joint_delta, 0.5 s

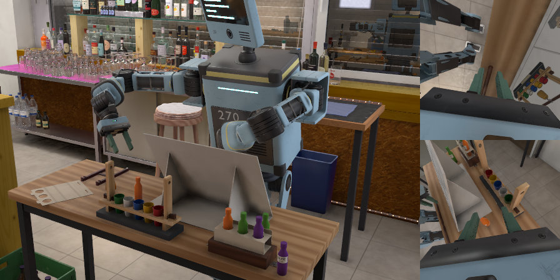R joints 96 80 -87 110 120 -52 -51, 449 -308 222, 26 66 -71, 93 -36 0, 50. L joints 102 -1 -122 126 -113 67 43, 195 -2 34, 1 0 -100, 100 1 1, 27. Torso joints 485. Base. Camera 1719 796 791, -82 -48 -31, -50 86 1

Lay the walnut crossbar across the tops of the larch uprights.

R499500500499500500499500 L477491472473473484493500 B500500500
